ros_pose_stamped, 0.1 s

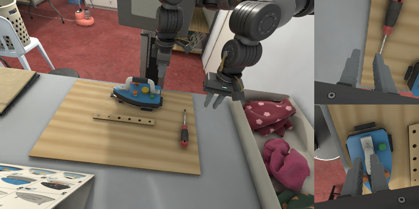R 392 93 970, 0 1 -100, 99 11 0, 13. L 509 301 964, 0 0 -100, 0 -100 0, 22. Camera 917 126 1367, -66 -3 -75, -17 98 11
right_pose: {position: {x: 0.3917, y: 0.0933, z: 0.9696}, orientation: {x: -0.667, y: -0.745, z: -0.003, w: 0.002}}
right_gripper: {position: 0.0127}
left_pose: {position: {x: 0.5086, y: 0.3006, z: 0.9637}, orientation: {x: 1.000, y: -0.001, z: -0.002, w: 0.002}}
left_gripper: {position: 0.0217}

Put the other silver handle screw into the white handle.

right_pose: {position: {x: 0.4014, y: 0.0798, z: 0.9937}, orientation: {x: -0.712, y: -0.702, z: -0.001, w: 0.003}}
left_pose: {position: {x: 0.5085, y: 0.3006, z: 0.9638}, orientation: {x: 1.000, y: -0.001, z: -0.002, w: 0.001}}
